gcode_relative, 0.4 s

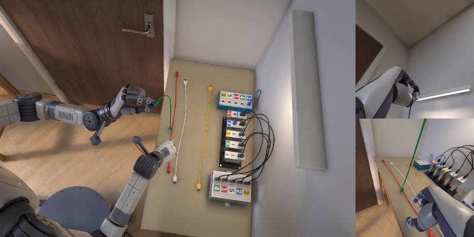R 548 -269 870, 19 31 -93, 91 -40 5, 27, tips 15 19 125, 15 78 126, 6 44 74, -10 40 66, -22 39 59. L 535 -245 1278, 51 -86 7, -22 -21 -95, 0, tips 15 -37 124, 16 -56 126, 7 -45 62, -10 -44 56, -22 -42 51. Base. Camera 263 -493 2000, 35 20 -91, 57 -82 4

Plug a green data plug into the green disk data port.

T1 G91 G1 X5.0 Y30.6 Z-12.4 A-16.0 B-4.4 C11.6 S18.6
T1 M100 (thumb) 0.5 2.0 -1.0
T1 M100 (index) 0.7 -5.7 -1.0
T1 M100 (middle) 0.0 -0.5 -1.2
